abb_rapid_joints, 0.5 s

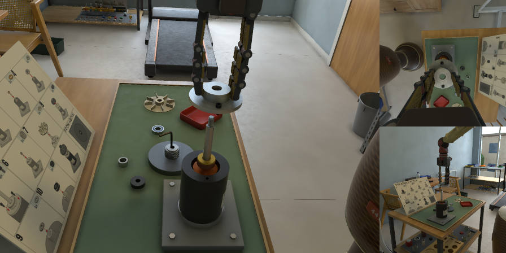R joints 12 7 25 88 0 59 -88, 587 -111 315, 0 0 -100, 97 -24 0, 46. Torso joints 248. Base. Camera 790 340 568, -27 -77 -57, -95 29 6
MoveAbsJ [11.6,7.2,25.4,87.5,0.2,59.4,-87.6], vmax, fine, tool0;
g_MoveTo 46.0;
Set_torso [248.1];
Set_base [0.0,0.0,0.0];

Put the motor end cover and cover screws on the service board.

MoveAbsJ [21.4,7.3,31.0,92.8,0.2,48.4,-97.4], vmax, fine, tool0;
g_MoveTo 36.8;
Set_base [0.1,0.0,0.0];
